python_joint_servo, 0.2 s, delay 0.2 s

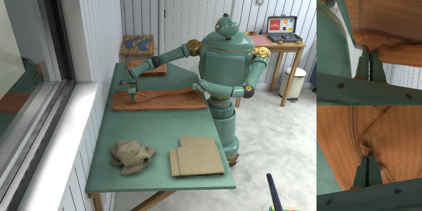R joints 62 60 -36 63 105 -118 101, 526 -573 32, 1 0 -100, -94 -35 -1, 3. L joints 73 -5 -87 87 141 -89 131, 231 -164 53, -78 -30 -55, 35 -94 1, 4. Torso joints 235. Base. Camera 1975 107 1039, -79 -27 -55, -32 95 0
right.servo_j([1.087, 1.052, -0.623, 1.093, 1.827, -2.057, 1.761])
right.gripper.move(0.003)
left.servo_j([1.276, -0.084, -1.510, 1.518, 2.459, -1.562, 2.278])
left.gripper.move(0.004)
torso.move(0.235)
base.move(0.000, 0.000, 0.000)

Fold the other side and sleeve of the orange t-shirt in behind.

right.servo_j([1.088, 1.052, -0.623, 1.094, 1.827, -2.057, 1.762])
right.gripper.move(0.000)
left.servo_j([1.277, -0.081, -1.511, 1.515, 2.464, -1.566, 2.277])
